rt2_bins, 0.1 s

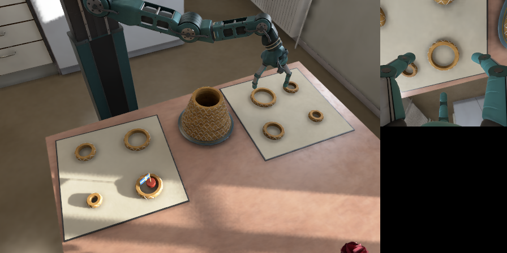R 543 473 116, 0 0 -100, -86 -51 0, 126, tips 0 -72 152, 62 36 153, -62 36 152. Base. Camera 1141 -309 948, -52 35 -78, 55 83 0

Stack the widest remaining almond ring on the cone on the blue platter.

0 128 128 120 128 128 128 36 128 128 128 128 128 128 128 128 128 128 128 128
